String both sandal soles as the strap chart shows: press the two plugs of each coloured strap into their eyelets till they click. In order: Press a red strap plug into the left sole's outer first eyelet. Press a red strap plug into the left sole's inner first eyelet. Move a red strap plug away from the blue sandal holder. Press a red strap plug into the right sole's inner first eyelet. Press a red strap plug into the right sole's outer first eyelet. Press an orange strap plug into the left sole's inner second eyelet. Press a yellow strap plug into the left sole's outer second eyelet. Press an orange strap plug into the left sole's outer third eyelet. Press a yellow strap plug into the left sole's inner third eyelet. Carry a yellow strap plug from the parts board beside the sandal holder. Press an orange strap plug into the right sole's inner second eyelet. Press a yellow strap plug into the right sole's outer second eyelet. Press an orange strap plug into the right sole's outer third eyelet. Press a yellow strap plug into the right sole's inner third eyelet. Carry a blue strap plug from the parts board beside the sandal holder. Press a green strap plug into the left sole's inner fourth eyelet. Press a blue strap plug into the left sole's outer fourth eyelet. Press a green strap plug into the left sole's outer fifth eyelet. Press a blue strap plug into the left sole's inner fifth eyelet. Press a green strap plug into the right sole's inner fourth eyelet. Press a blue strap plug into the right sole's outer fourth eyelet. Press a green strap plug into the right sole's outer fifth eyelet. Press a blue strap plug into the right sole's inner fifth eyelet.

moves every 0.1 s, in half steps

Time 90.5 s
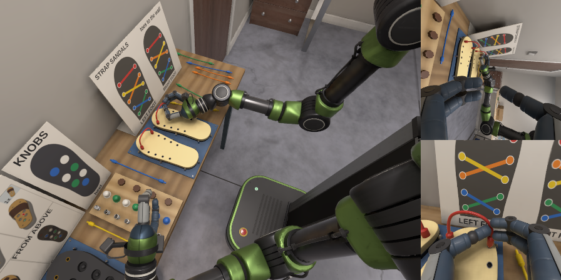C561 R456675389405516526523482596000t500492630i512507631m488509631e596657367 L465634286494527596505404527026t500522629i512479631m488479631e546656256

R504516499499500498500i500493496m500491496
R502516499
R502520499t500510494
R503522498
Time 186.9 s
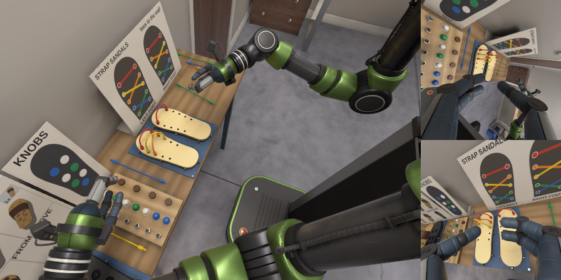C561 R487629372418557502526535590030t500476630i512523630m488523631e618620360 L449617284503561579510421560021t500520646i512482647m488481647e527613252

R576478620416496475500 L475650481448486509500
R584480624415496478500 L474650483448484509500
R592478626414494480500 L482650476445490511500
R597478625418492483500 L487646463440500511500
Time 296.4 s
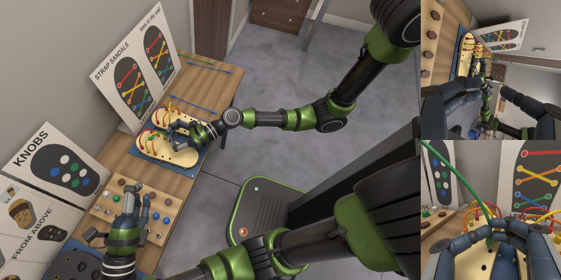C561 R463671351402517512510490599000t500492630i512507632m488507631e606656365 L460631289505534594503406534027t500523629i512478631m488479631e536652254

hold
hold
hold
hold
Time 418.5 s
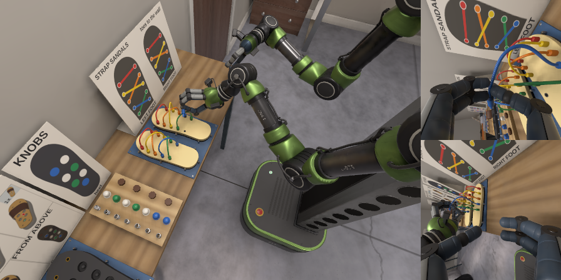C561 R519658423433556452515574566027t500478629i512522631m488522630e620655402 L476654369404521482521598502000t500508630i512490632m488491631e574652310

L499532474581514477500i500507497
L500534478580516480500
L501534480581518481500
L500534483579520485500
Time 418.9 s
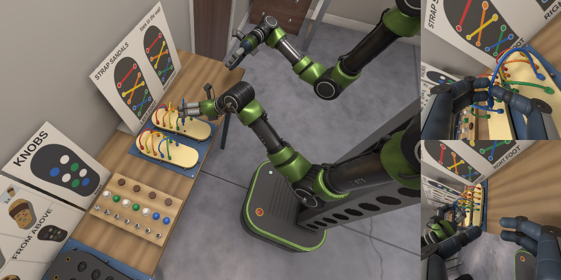C561 R519658423433556452515574566027t500478629i512522631m488522630e620655402 L476661366408538507537580548000t500508630i512490632m488491631e580655298

R502498499 L502534484576522487500
L501532487571522491500
L502530492567522491500
L500528493563520494500
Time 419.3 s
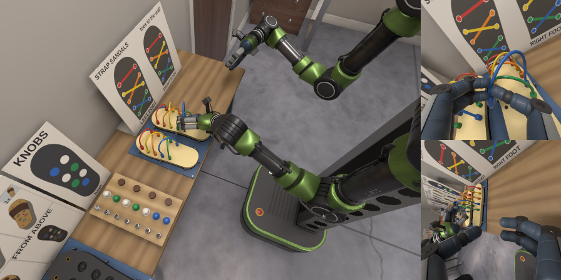C561 R519658423433556452515574566027t500478629i512522631m488522630e620655402 L476667364413536534549551571000t500508630i512491632m488491631e588656289

L501526494560520496500
L499522496552516499500t500494496i500506497m500504498
L501518497543514500500t500495497i500504498m500503499
L502514499533512502500t500496498m500502499
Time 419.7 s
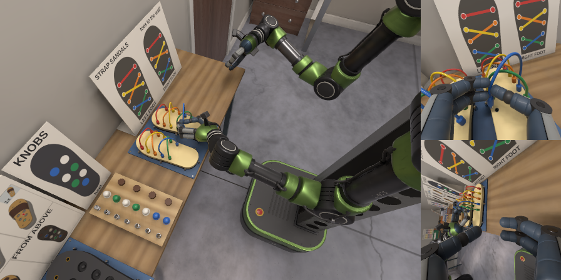C561 R519658423433557452515574566027t500478629i512522631m488522630e619655402 L476671364418524552557526578000t500508630i512491632m488491631e591656288

L502510499526508502500
hold
L502500499507502500500
hold
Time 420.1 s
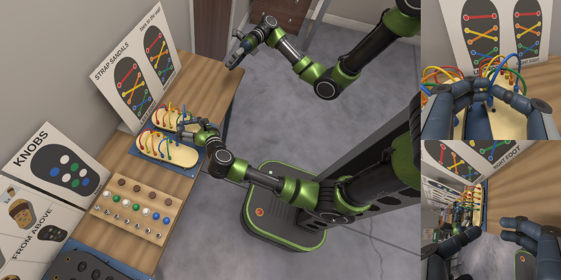C561 R519658423433557452515574566027t500478629i512522631m488522630e619655402 L476672364420517557560518578000t500508631i512491632m488490631e591656289

hold
hold
hold
hold
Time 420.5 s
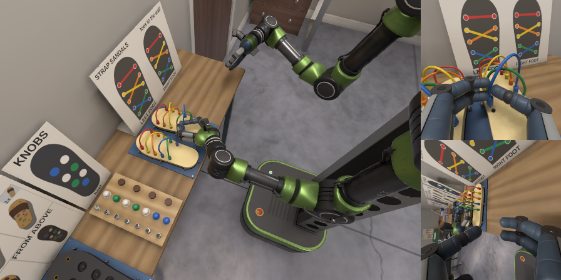C561 R519658423433557452515574566027t500478629i512522631m488522630e620655402 L476672364420517558560518578000t500508631i512491632m488490631e591656289

hold
hold
hold
hold
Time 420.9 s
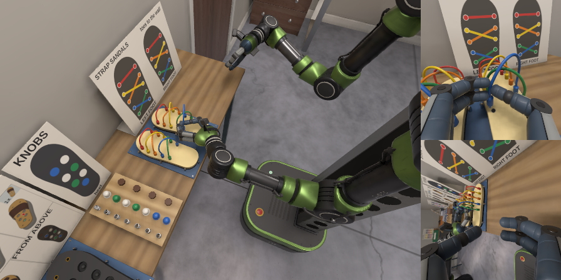C561 R519658423433557452515574566027t500478629i512522631m488522630e620655402 L476672364420517558560518578000t500508631i512491632m488490631e591656289

hold
hold
hold
hold
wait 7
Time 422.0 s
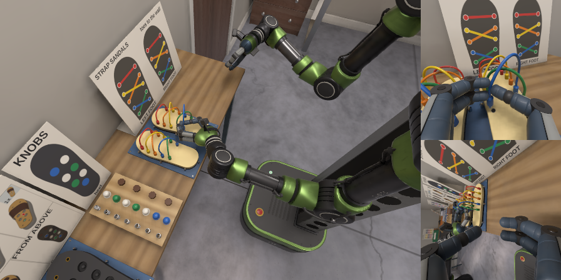C561 R519658423433557452515574566027t500478629i512522631m488522630e619655402 L476672364420517558560518578001t500508631i512491632m488490631e591656289

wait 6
L504504502
L508510504
L508514504
L505512504
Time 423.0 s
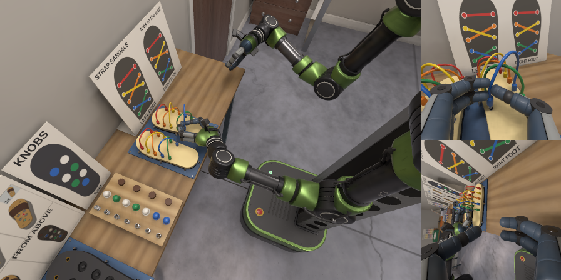C561 R519658423433557452515574566027t500478629i512522631m488522630e619655402 L477674365420517558560517578001t500508631i512491632m488490631e591656288

L501508502
L498506501
L499506498
L499506498
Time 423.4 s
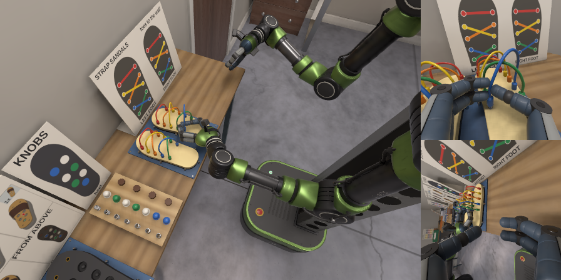C561 R519658423433557452515574566027t500478629i512522631m488522630e619655402 L476675365420517558560518578001t500508631i512490632m488490631e591656289

hold
Lt500495497m500503499
Lt500494496i500505497
Lm500504498
Lt500493496i500506497
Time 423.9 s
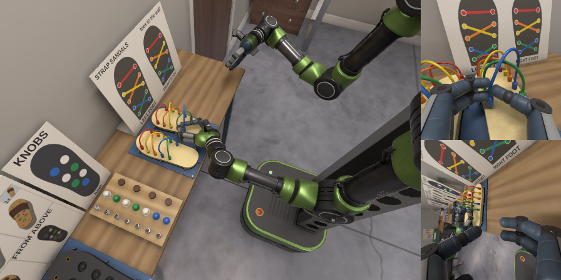C561 R519658423433557452515574566027t500478629i512522631m488522630e619655402 L476675365420517558560518578000t500508631i512491631m488490631e591656289

Lt500492495i500507497m500505498
L503504498t500490493i500509496m500507497
L505506497i500509495
L504508495
L504508495
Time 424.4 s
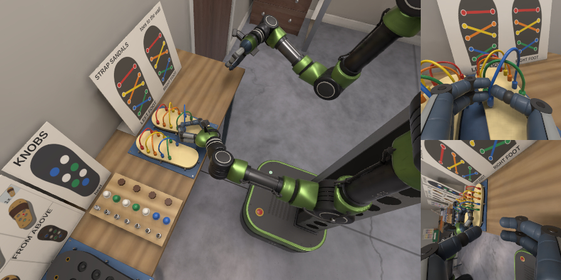C561 R519658423433557452515574566027t500478629i512522631m488522630e619655402 L477675365420517558560518578000t500508630i512491631m488490630e591656289

L502510496t500490493
L503512498
L503516498
L503518498
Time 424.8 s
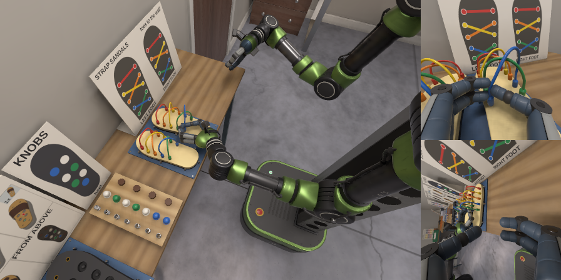C561 R519658423433556452515574566027t500478629i512522631m488522630e619655402 L477676365420517558560518578000t500508630i512491631m488490630e591656289

L503520498
L503522498
L504524499
L503522501
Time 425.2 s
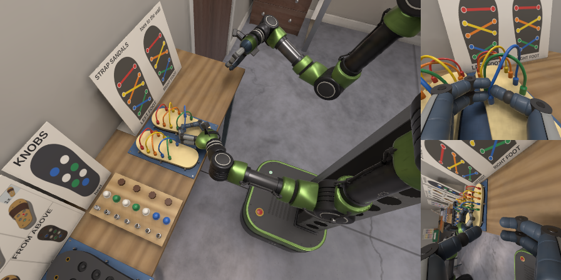C561 R519658423433556452515574566027t500478629i512522631m488522630e619655402 L477677364420516558560518578000t500507630i512491631m488490630e591656289

hold
hold
hold
hold
L506508498t500493495i500506497m500505498
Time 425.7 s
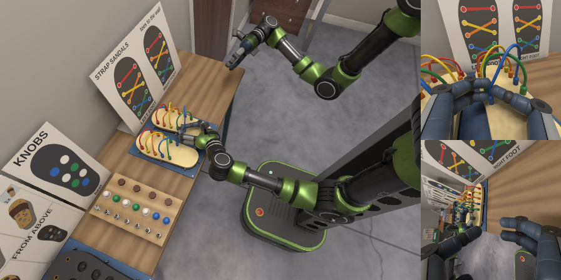C561 R519658423433556452515574566027t500478629i512522631m488522630e619655402 L476678365420516558560518578000t500507630i512491631m488490630e591656289

L506498498t500504498i500496499m500496500
L506498498t500517500i500485500m500486501
L506498498t500520500i500483500m500486500
L508496494t500518501i500482500m500484500
